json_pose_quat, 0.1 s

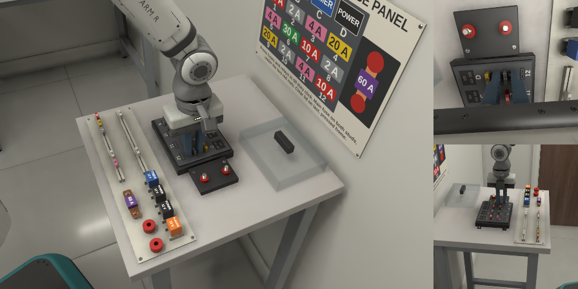R 522 -203 39, 0 0 -100, -95 33 0, 15. Camera 153 -598 626, 51 46 -73, 70 -71 5
{"arm": {"position": [0.522, -0.203, 0.039], "rotation": [0.001, 0.580, -0.814, 0.002], "gripper": 0.015}}

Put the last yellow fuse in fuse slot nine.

{"arm": {"position": [0.523, -0.204, 0.041], "rotation": [0.000, 0.580, -0.814, 0.002]}}
